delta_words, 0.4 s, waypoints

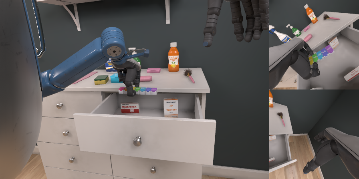R 264 44 545, 0 100 0, 86 0 51, 136, tips 21 -15 175, 30 148 177, 6 149 178, -18 150 173, -40 147 146. L -19 275 773, 3 100 7, -25 7 -97, 18, tips 24 -39 154, 25 -91 156, 9 -64 89, -14 -60 80, -31 -60 73. Camera 454, -2 32 95, 100 7 0

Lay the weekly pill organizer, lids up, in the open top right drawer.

R right 0 tipaway 0 L left 2 down 122 near 8 tipaway 0 close 15t501495498i500504499m500500500r500500500l501501500
